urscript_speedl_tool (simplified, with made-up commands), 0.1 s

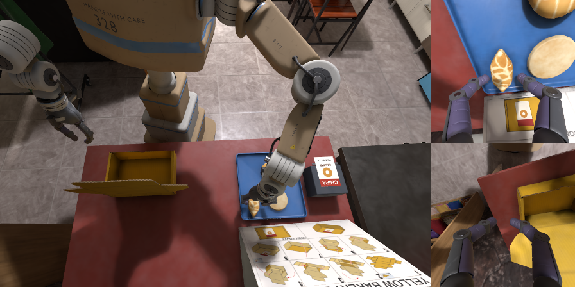R -402 611 254, -6 97 -25, 97 0 -22, 23, tips 0 -20 146, 0 19 146. L 184 765 74, -1 99 -17, 100 0 -6, 51, tips 0 34 146, 0 -33 147. Base. Camera 800, 4 93 37, 100 -5 0

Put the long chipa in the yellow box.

right: speedl(in_tool([0.000, 0.000, 0.000, 0.00, 0.00, 0.00]), a=5)
right: rq_move(208)
right: set_thumb([0.000, 0.000, 0.000])
right: set_index([0.000, 0.000, 0.000])
left: speedl(in_tool([0.009, -0.007, 0.018, 0.00, 0.00, 0.00]), a=5)
left: rq_move(151)
left: set_thumb([0.000, 0.000, 0.000])
left: set_index([0.000, 0.000, 0.000])
set_base([0.000, 0.000, 0.00])
